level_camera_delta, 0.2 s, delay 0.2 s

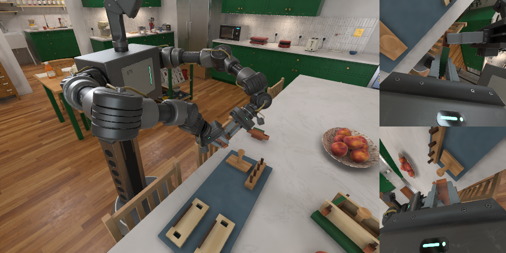R 147 495 601, 69 68 24, -71 71 1, 23. L 171 487 654, -68 67 -30, -71 -70 2, 15. Base. Camera 667, 0 56 83, 100 -1 0

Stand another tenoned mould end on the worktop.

R500500500500500500517 L500500500500500500485 B500500500
